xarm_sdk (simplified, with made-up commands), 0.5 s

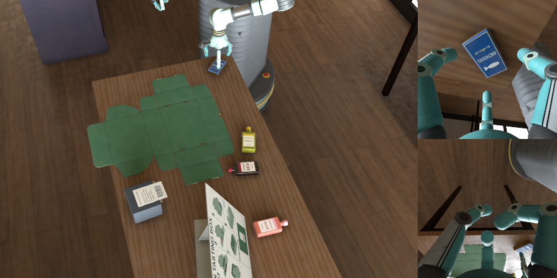R 420 -219 150, 0 0 -100, -29 96 0, 9, tips 0 0 146, 16 10 108, -16 9 108. L 511 164 73, 0 0 -100, 6 -100 0, 101, tips 0 59 146, 51 -29 146, -51 -30 146. Base. Camera 1950 954 1586, -52 -30 -80, -51 86 1
right.set_servo_cartesian([420.0, -219.4, 149.8, 179.9, 0.2, -163.3])
right.set_gripper_position(56)
right.move_thumb(0.0, 0.1, 146.3)
right.move_index(16.1, 9.9, 108.4)
right.move_middle(-16.4, 9.4, 108.0)
left.set_servo_cartesian([511.2, 163.9, 73.1, 179.9, 0.0, 3.3])
left.set_gripper_position(607)
left.move_thumb(0.0, 58.7, 146.4)
left.move_index(50.9, -29.3, 146.3)
left.move_middle(-50.7, -29.6, 146.5)
base.move(0.0, 0.0, 0.0)

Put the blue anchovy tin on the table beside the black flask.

right.set_servo_cartesian([419.8, -219.5, 149.8, 179.9, 0.2, -163.3])
right.set_gripper_position(55)
right.move_thumb(0.0, -0.6, 147.1)
right.move_index(16.2, 10.0, 108.3)
right.move_middle(-16.6, 9.4, 107.9)
left.set_servo_cartesian([510.3, 177.4, 18.9, 180.0, 0.0, 3.4])
left.set_gripper_position(605)
left.move_thumb(0.0, 58.7, 146.7)
left.move_index(50.6, -29.7, 146.1)
left.move_middle(-51.0, -29.6, 146.1)
base.move(0.0, 0.3, 0.0)
